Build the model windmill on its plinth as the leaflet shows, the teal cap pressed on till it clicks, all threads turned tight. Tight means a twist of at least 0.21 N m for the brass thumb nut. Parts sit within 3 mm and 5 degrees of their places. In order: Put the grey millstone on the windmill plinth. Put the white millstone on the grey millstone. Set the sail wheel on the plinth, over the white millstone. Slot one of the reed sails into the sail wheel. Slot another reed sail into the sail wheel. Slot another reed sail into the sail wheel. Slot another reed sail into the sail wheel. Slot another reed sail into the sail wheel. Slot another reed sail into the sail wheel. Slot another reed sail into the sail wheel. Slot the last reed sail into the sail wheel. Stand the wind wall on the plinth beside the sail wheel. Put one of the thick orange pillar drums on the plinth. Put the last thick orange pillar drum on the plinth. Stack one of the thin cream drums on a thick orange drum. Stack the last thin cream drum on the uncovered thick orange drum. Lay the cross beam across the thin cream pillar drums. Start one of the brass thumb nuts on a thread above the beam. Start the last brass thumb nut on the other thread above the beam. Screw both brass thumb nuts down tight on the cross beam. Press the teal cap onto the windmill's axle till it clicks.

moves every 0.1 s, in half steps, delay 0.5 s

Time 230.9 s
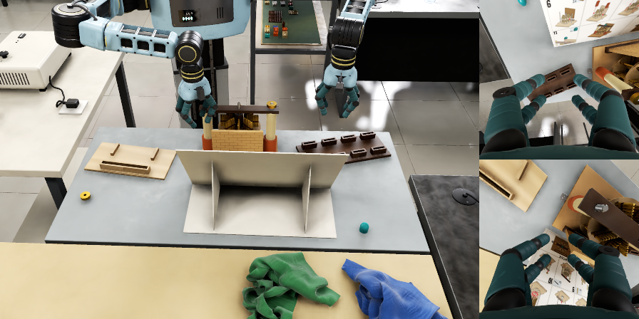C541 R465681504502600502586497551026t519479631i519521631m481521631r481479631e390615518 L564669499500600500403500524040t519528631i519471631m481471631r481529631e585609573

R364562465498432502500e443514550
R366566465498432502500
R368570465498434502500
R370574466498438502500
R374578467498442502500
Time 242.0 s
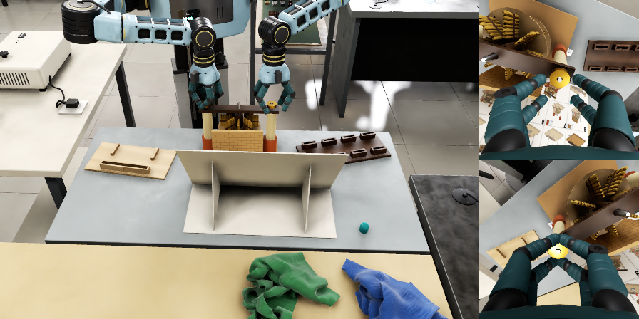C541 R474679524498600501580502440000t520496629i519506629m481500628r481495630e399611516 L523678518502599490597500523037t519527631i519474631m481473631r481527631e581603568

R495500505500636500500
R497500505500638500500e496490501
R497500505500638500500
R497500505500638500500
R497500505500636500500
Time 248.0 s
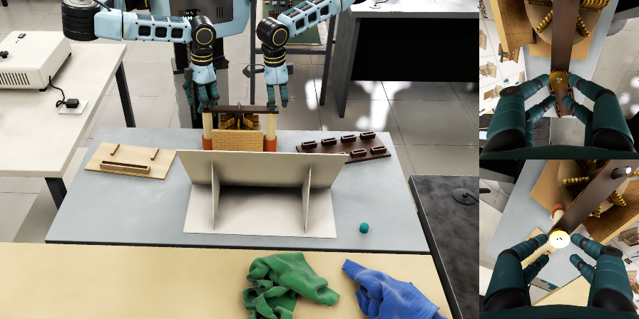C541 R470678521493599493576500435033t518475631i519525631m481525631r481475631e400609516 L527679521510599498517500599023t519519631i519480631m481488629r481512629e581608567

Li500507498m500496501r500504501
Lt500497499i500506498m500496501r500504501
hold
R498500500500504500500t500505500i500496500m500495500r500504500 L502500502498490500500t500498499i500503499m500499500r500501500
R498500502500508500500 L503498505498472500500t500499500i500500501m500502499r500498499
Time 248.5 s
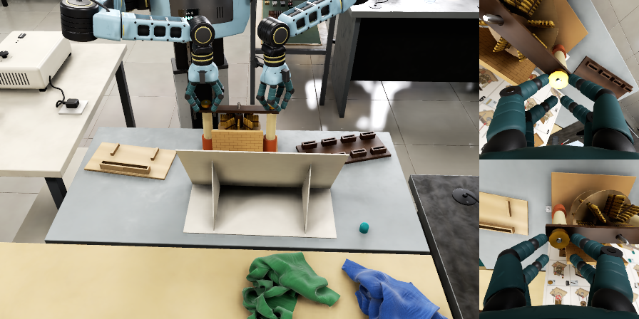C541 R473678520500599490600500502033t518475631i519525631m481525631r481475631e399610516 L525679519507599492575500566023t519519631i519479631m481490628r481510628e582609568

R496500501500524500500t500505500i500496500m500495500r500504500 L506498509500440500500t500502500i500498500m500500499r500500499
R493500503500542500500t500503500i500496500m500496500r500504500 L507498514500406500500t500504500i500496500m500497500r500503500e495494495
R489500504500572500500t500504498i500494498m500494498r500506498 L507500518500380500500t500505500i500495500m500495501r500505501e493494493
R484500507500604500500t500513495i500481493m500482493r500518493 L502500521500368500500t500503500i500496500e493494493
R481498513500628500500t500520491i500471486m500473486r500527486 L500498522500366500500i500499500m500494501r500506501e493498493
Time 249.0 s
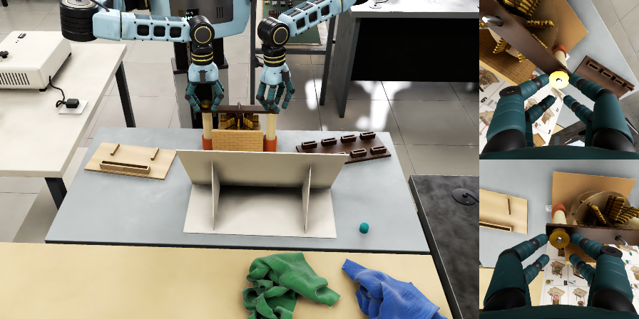C541 R473678520500599490600500502027t518479631i519522631m481522631r481478631e399610516 L526679519507599492572500570025t519520631i519479631m481486629r481514629e582609568

R483498515500638500500t500518492i500473487m500478489r500522489 L496498522500364500500i500501500m500494501r500506501e497500495
R486498518500642500500t500518493i500473488m500488494r500512494 L494498521500364500500m500494501r500505501e495500495
R490498520500644500500t500515495i500476491m500491497r500508497e504494501 L488500518500364500500r500504501
R494498521500644500500t500514496i500478492m500493498r500507498 L487500516500364500500
R498498522500644500500t500513496i500479492m500494498r500506498 L483500513500364500500t499500500
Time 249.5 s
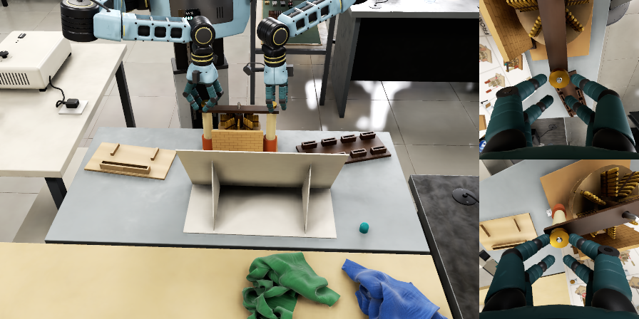C541 R471679521495599491590500455022t518481630i519520630m481510628r481490627e399610516 L527679522510599499506500600034t519525631i519474632m481483630r481518630e581608567

R502498523500644500500t500511497i500482494m500497499r500503499 L482498511500364500500
R506498522500644500500t500509497i500486496m500501500r500500501 L480498506500364500500m500499500e502496502
R511498518500646500500t500507498i500489497m500503501r500497501 L479498502500364500500
R513500517500646500500t500505499i500492498m500505502r500495502 L478498500500364500500
R516500513500644500500t501504499i500494498m500506502r500494502 L480500496500364500500
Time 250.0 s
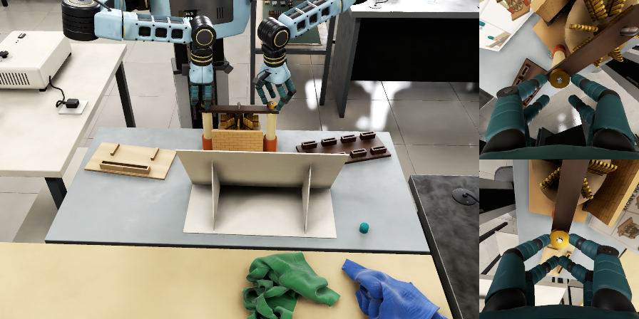C541 R469679525490599501494500400022t518482631i519520631m481506627r481494627e400610516 L525679526505599509413500549033t519525631i519475632m481477631r481524631e581609567

R516500509500644500500t501504499i500495499m500506502r500494502e498494502 L481500492500364500500
R518500504500644500500t500503499m500505501r500495501e493488503 L484500487500364500500
R518500500500644500500t500504499m500502501r500498501 L489498485500364500500e500492502
R517500495500644500500t500506498i500492497m500498499r500502499 L491498484500364500500e500490502
R516500493500644500500t500509497i500489496m500494498r500506498 L495498483500364500500e500488502
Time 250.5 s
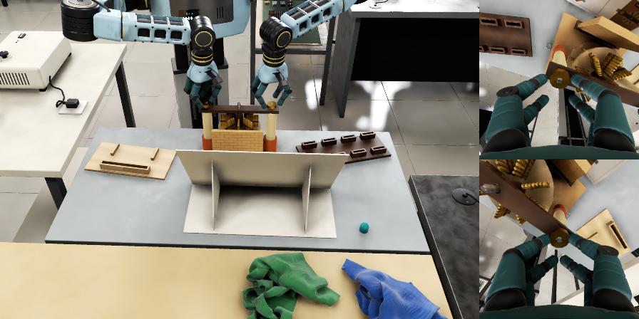C541 R472679529496599509409500459023t518481631i519521631m481510629r481489629e399610516 L520679526495599509413500451033t518525631i519475632m481476631r481524631e582608568

R513500488500644500500i500488496 L499498484500362500500e500490502
R509498485500644498500 L504498482500364500500e500490502
R505498485500644498500 L507498485500364500500
R499498484500644500500t500507498i500490497 L509498485498364500500
R495500483500644500500i500491497m500501500r500499500 L512500490500364500500
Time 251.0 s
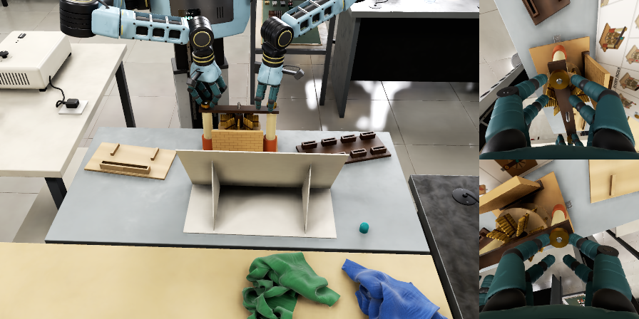C541 R476679528505599509414500552023t518481631i519520631m481513629r481486629e399607517 L518679523490599502486500401033t518525631i519475632m481476631r481524631e582608569

R493500484500644500500m500502501r500498501 L516498493500364500500e496490497
R489498485500646500500t501506499i500492498 L517498497500364500500e493488495
R484498487500646500500m500502501r500498501 L516498501500362500500e491488492
R485500491500620500500 L514500503500388500500
R491500496500572500500i499493498m500502500r500498500 L507498504498432500500
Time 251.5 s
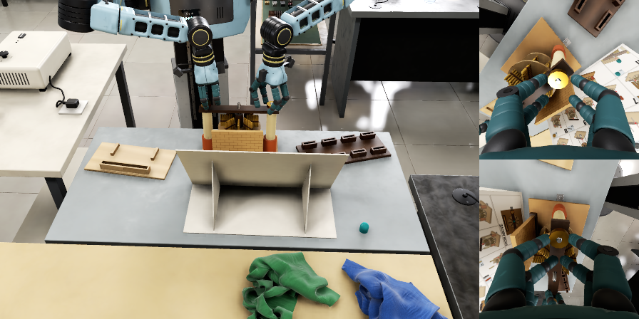C541 R478679524510599500505500600023t518481631i519520631m481508628r481491628e398604517 L520679518493599492577500436033t518525631i519475632m481476631r481524631e582606569

Rt500504499i499495499m500503501r500497501 L504498503
Ri500496499m500504501r500496501 L500498502500492500500
hold
Ri500495499
R499500504500498500500t500503499i500496499m500499500r500501500 Lt500495500i500506499m500504500r500495500
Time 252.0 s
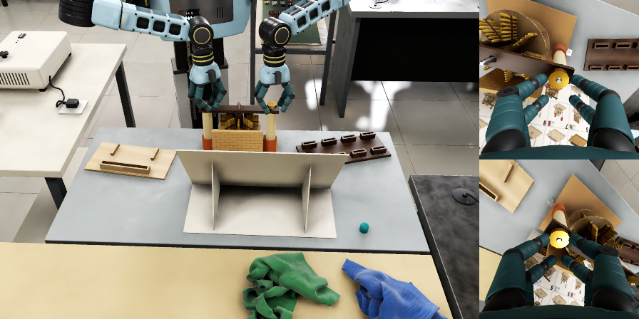C541 R476679521505599491587500549023t519481631i519520631m481511629r481489629e400601518 L524679518502599490597500525033t518525631i519475632m481476631r481524631e581604568

R501500504500482500500t500501500i500498500m500499500r500501500 L497498504500506500500
R505500507500458500500t500499500i500501500m500501500r500499500 L497498504500514500500t500495500i500506500m500504500
R508498510500422500500t500497500i500503500m500503500r500497500 L493500503500534500500t500499500i500501500m500504500r500497500
R509498514498392500500t500495500i500505500m500506500r500494500 L491500502500556500500t500492497i500513496m500511497r500489496
R509498516498374500500 L485500501500588500500t500484493i500525489m500522491r500477490
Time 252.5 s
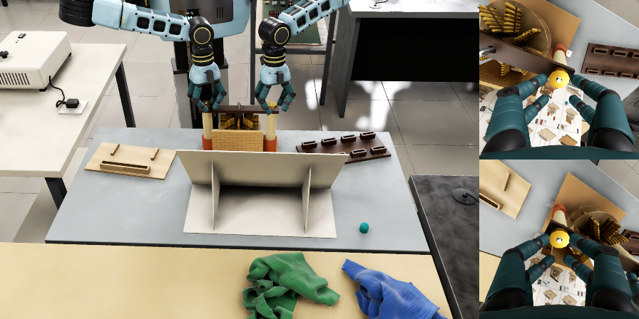C541 R475679520505599491590500543024t519481631i519521631m481514630r481485630e400601518 L524679518503599490595500532033t518524631i519475632m481476631r481524631e581603568

R507500518500366500500i500501500m500503500r500497500e492514498 L483500503500616500500t500481492i500529486m500524488r500475488e502506500
R504500521500364500500m500504501r500496501e494512499 L480498506498636500500t500484494i500525489m500514493r500486493e504504503
R500498522500364498500m500504501r500496501e494512499 L479498512498642500500t500487496i500522491m500506498r500495498
R496498522500364498500t500501500m500504501 L482498517498644500500t500489497i500519493m500503499r500497499
R492500521500364500500m500503501r500497501 L486498520500646500500t500490497i500517494m500501500r500499500
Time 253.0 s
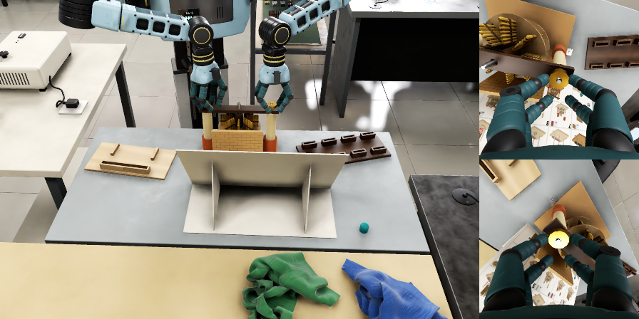C541 R477679522508599494559500580032t519476632i519524631m481517630r481482630e400602517 L523679518500599490600500509023t518519631i519480631m481485629r481514629e581604568

R488500518500364500500 L490498520500646500500t500491497i500514495m500499500r500501500
R486500518500364500500 L495498524500646500500t500493498i500512496m500498501r500503501
R483500513500364500500m500501500 L500498522500644500500t500494498i500510496m500497501r500504501e495504493
R482500511500362500500 L504500523500644500500m500497501
R478498506500362500500 L508500522500644500500i500509497
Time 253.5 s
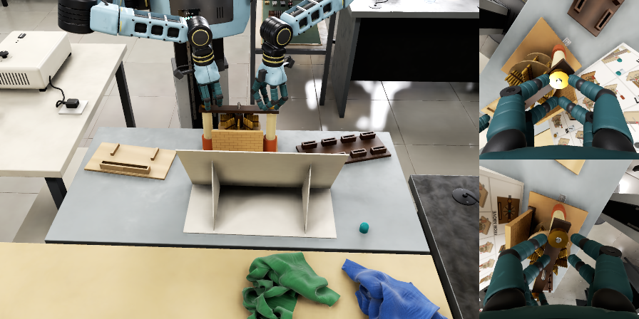C541 R477679526510599504463500593033t519475632i519525631m481522630r481477631e398605517 L519679519492599493561500421022t518519631i519481631m481493627r481505626e582605569

R479498502500364500500e502502498 L513498519500646500500t500492498i500512496m500501500r500499500
R480500496500364500500 L515498515500646500500t500489496i500515494m500505498r500495498
R481500494500364500500 L518498512500646500500t500488496i500517494m500507497r500493498e495500493
R484500491500364500500 L519498508500644500500m500505498r500495498e495498493
R486498487500364500500 L522498504500644500500t500490496i500515494m500502499r500498499e493498493
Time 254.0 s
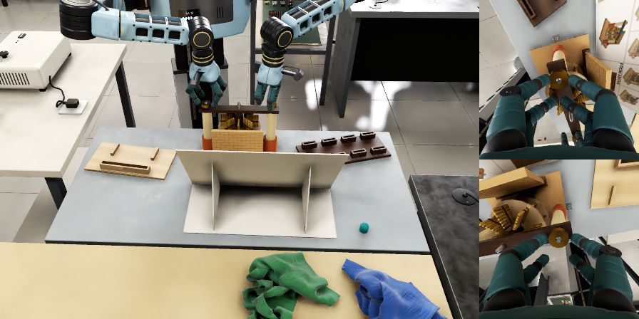C541 R474679529501599510401500517033t519476632i519525631m481524631r481476631e399609516 L518679524490599505459500409023t518520631i519480631m481490628r481509627e582607569

R491498486500364500500 L520498500500644500500t500491497i500514495m500500499r500500499e497500495
R493500484500364500500 L519498496500646500500i500513495m500499500r500501500e497500495
R497500483500364500500 L516498491500646500500m500501500r500499500e497500495
R500500482500364500500 L515498489498644500500t500489496i500516494m500503499r500497499e496500497
R505498485500364500500 L511498484498644500500t500488496i500517493m500504498r500496498
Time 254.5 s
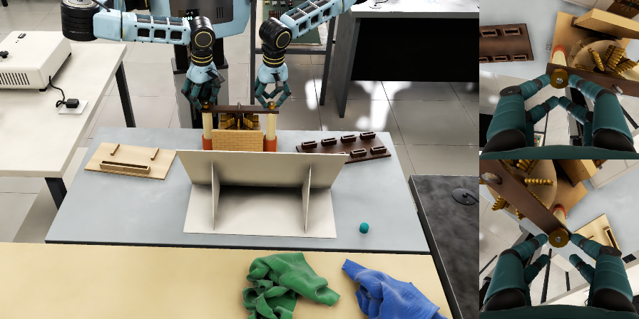C541 R470679527492599506442500418033t519476632i519525631m481524631r481476631e400610516 L523679527500599511400500505022t518519630i519481630m481493627r481506626e581608567

R507498485500364500500 L507498483498644500500i500517494r500497499
R513498488500364500500 L502498482500644500500t500489497m500503499
R514500491500364500500e498498502 L498498481500646500500e500498500
R518500493498364500500e494496501 L493498482500646500500
R517500495498370500500 L491498484500638500500t500491497i501515495m500501500r500499500
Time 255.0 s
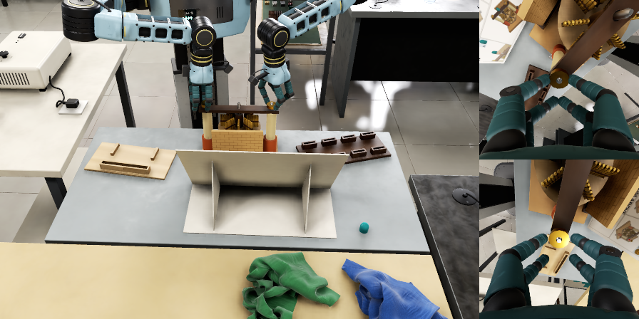C541 R469679523490599497530500405033t519476632i519525631m481524631r481476631e400610516 L526679524509599506449500586022t519519630i519481630m481492627r481506626e581608567

R513498498500408500500 L492498490500596500500i501514495m500499500r500501500
R506498501500452500500 L495498497498550500500t500493498i501513496m500498501r500502501
L498498500i501512496m500498501r500502501
Lt499494498i501511496m500498501r500502501
Li501511496
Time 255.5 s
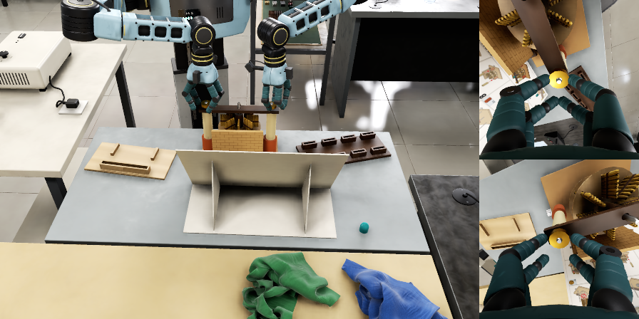C541 R473679520498599490599500485033t519476632i519525631m481524631r481476631e399610516 L526679519508599494560500580022t519519630i519480631m481492627r481506626e582609568

Li501511496
R498500502500504500500t500506500i500494500m500495500r500505500 L502498502500490500500t500497499i501506498
R498500502500508500500 L503498505500472500500t501500500i500500501m500501500r500499500
R496500501500524500500i500494500r500505500 L504498509500440500500t501502500i500498500m500498500r500502500
R493500503500542500500t500504499i500493498m500496499r500505499 L507498514500406500500t500504500i500496500m500496500r500504500
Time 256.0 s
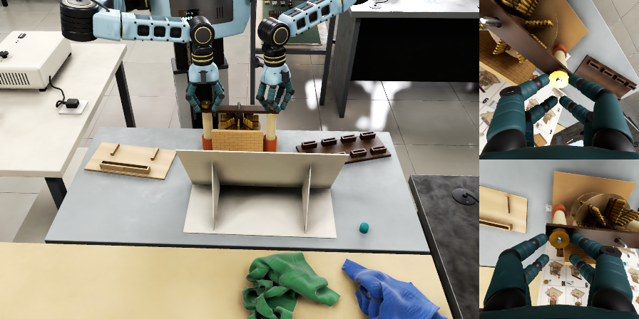C541 R474679520501599490600500506033t519476632i519525631m481524631r481476631e399610516 L525679519506599491576501565023t519519630i519480631m481490628r481508627e582609568

R489500504500572500500t500511496i500484494m500487495r500514495 L507500518500382500500t500504500m500495500r500505500e493496493
R484500507500604500500t500515494i500478491m500481492r500519492 L504500521502368500500e493494493
R482498511500628500500t500512495i500482493m500488495r500512495 L500500522500364500500t500501500m500493502r500508502
R483498515500640500500t500509496i500486495m500498499r500502499 L496498522500364500500m500492502r500509502
R484498517500644500500t500507498i500489496m500504502r500496502e506500499 L492498521500364500500m500492503r500509503
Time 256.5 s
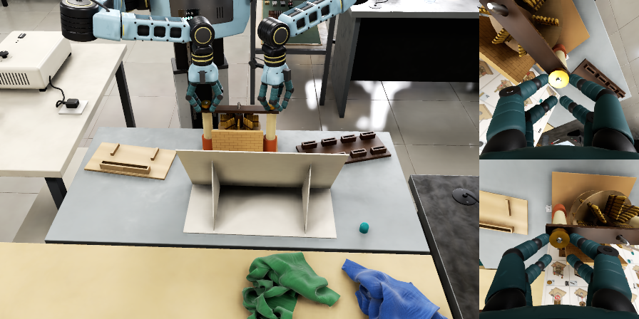C541 R473679520500599490600500498026t519480632i519522632m481520631r481480631e399610516 L526679519508599493560501580027t519521631i519478631m481489628r481509628e582609568

R488498520500644500500t500506498i500491497m500505502r500495502e502494500 L488498518500364500500r500506502
R492498521500644500500i500490497 L487500516500364500500m500496501r500504501
R497498524500644500500 L483500515500364500500e500502500
R502498523500646500500t500507498i500488496m500499500r500501500 L482498511500364500500e498496500
R504498521500646500500t500508497i500487495m500497499r500502499 L478498506500364500500
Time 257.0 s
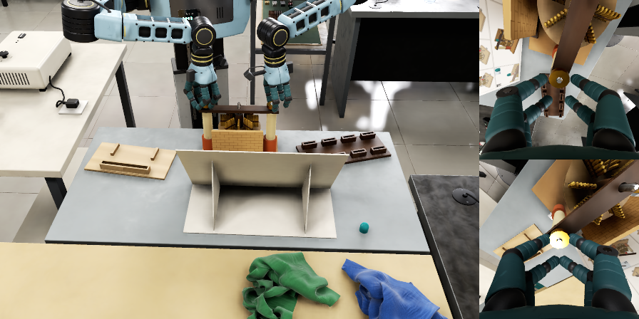C541 R470679522492599494557500418023t518481631i519520631m481508627r481493627e400610516 L527679524509599504458500591033t519524631i519475631m481479630r481520630e581609567

R508498520500646500500t500509497i500486495r500503499 L479498504500364500500
R513498517500644500500 L478498500500364500500r500501500
R516498513500644500500i500487496 L480500496500364500500
R516498509500644500500e496494501 L481500492500364500500e500494502
R517498505500646500500t500508497i500488496m500501500r500499500e491488502 L484498489500364500500
